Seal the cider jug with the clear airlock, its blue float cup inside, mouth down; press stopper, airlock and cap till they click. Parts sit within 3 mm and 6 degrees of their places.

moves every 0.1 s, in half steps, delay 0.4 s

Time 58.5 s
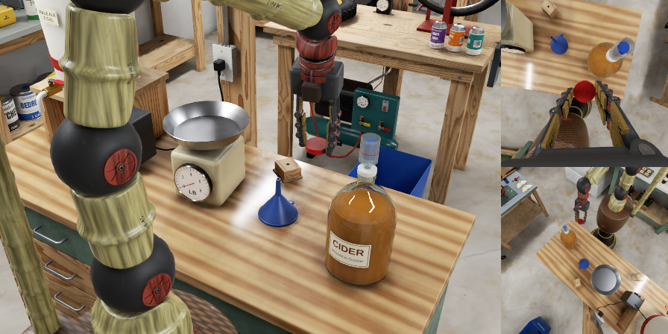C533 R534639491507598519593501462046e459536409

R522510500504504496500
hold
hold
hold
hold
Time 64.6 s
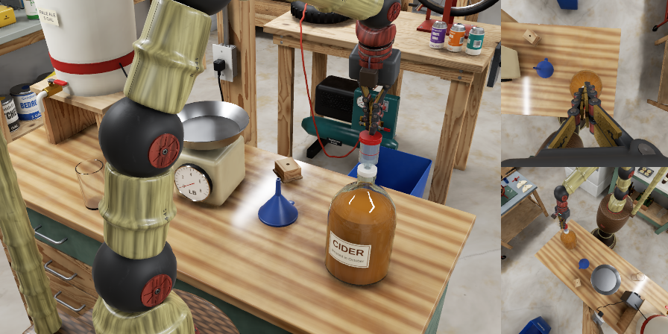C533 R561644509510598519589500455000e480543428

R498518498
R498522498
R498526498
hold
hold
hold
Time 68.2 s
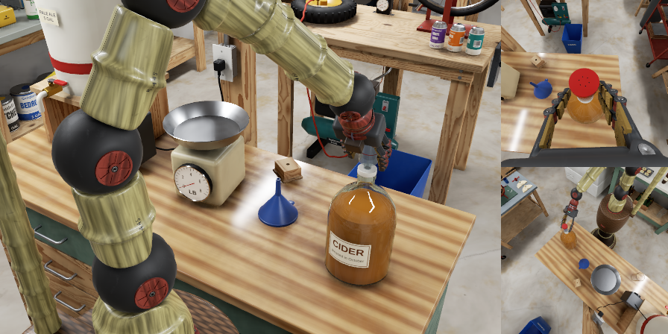C533 R559663502527579555590500455056e472544416

hold
hold
R498496498
hold
hold
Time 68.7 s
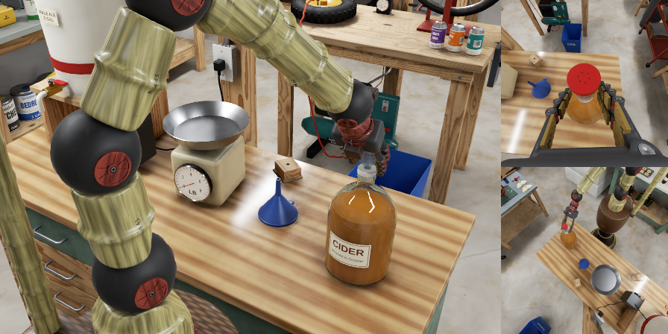C533 R559664502528579555590500456056e472544417

hold
hold
hold
hold
R498498498500500500490
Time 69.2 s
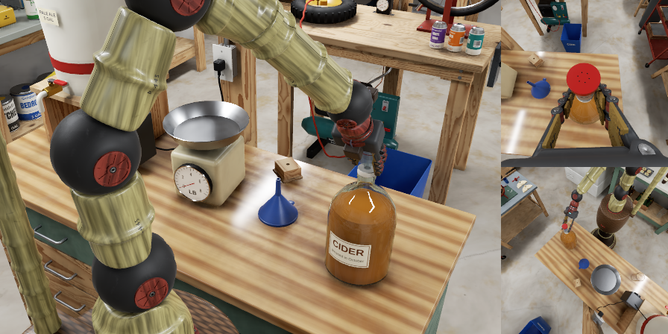C533 R559664502528579555589500455041e472544417

hold
hold
hold
hold
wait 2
R498496498
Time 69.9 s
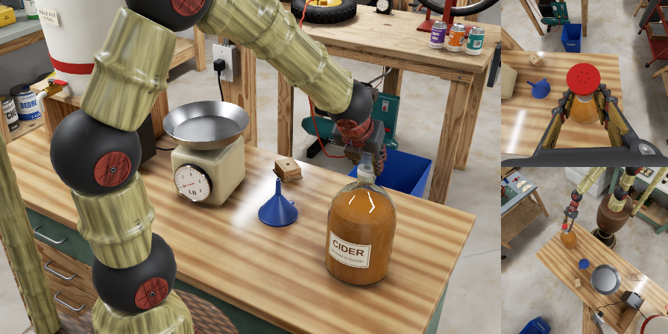C533 R559664502528579555589500455040e472544417

R498494498
hold
R496492498
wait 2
R498496498
R498498500502500500535
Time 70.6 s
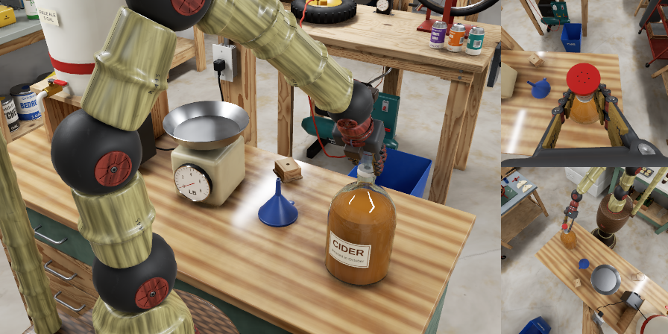C533 R559664502528579555589500455040e472544416

hold
hold
hold
R498498498
hold
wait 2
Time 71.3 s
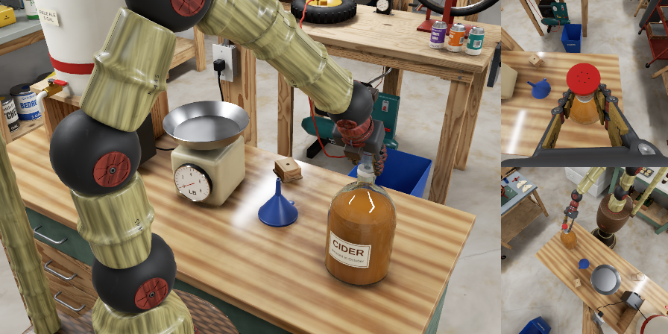C533 R559664503528579555589500455046e472544417

R498496496
R494484488
R488466476498500500500
R481442462
R473428453496502502500
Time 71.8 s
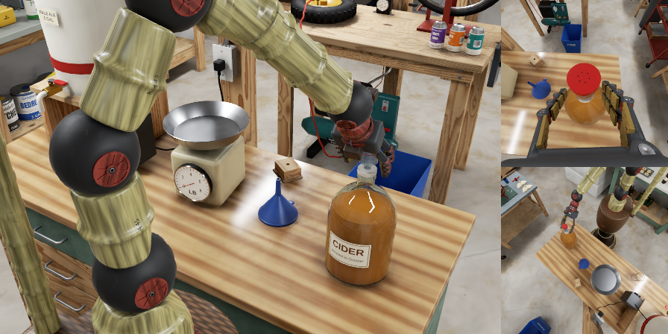C533 R559664502528579555589500455075e472544416

R473416449490504506500
R473414447486504508500
R477416450480506510500
R479422454478508512500
R485436464482508510500
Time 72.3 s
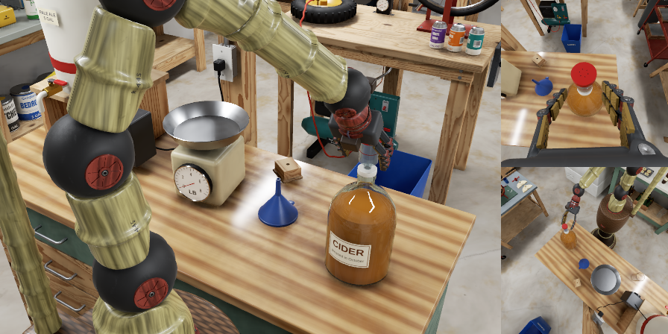C533 R554650493527581553589500454075e460539408

R489456474486504506500
R496478486492502504500
hold
R500498498
hold
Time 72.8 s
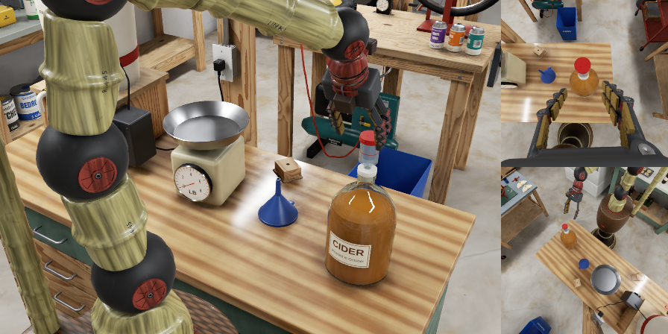C533 R549632483523589539586500449075e450536401

hold
hold
hold
hold
R498498498
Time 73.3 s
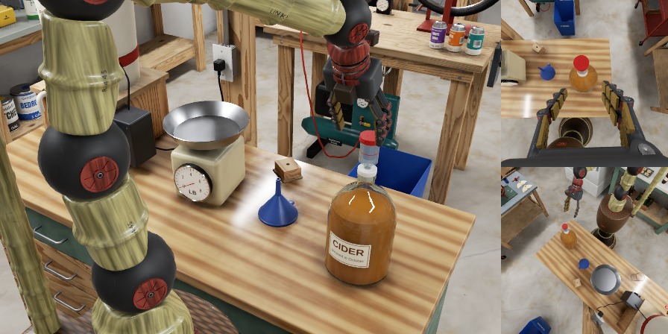C533 R549631483522590538586500449075e451536402

hold
hold
hold
hold
hold
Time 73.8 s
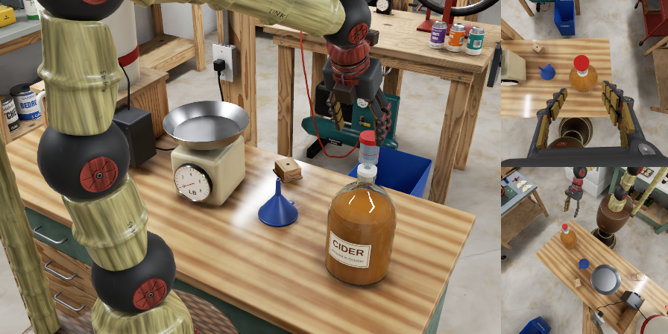C533 R549632483522590538586500449075e450536402

hold
hold
hold
hold
hold
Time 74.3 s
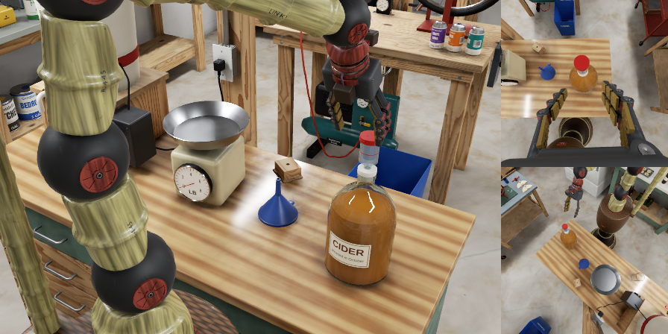C533 R549631483522590538586500449075e450536402

done
